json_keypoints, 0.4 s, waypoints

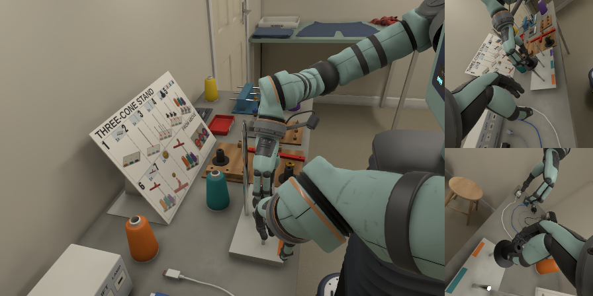R 399 169 168, -1 -1 -100, 16 99 -1, 19, tips 13 24 104, 20 54 105, 6 56 105. L 358 322 202, -1 0 -100, -66 75 0, 32, tips 13 -17 105, 20 -62 106, 5 -62 105. Base. Camera 325 627 587, 28 -78 -55, -95 -29 -7
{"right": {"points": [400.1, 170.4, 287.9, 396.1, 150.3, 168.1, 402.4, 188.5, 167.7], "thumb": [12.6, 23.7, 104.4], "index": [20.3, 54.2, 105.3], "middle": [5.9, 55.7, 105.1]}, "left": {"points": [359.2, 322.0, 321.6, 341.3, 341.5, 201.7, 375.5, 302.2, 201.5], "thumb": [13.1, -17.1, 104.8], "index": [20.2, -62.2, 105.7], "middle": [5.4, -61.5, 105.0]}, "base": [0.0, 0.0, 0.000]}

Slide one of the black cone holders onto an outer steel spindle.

{"right": {"points": [400.6, 189.2, 281.2, 399.0, 176.4, 161.3, 402.9, 200.1, 161.1], "thumb": [13.7, 35.5, 101.6], "index": [19.2, 47.6, 103.4], "middle": [5.6, 49.9, 103.2]}, "left": {"points": [359.2, 321.8, 321.7, 341.4, 341.3, 201.8, 375.5, 301.9, 201.6], "thumb": [13.0, -17.3, 104.8], "index": [19.9, -62.6, 105.5], "middle": [5.1, -62.2, 104.9]}, "base": [0.0, 0.1, 0.000]}
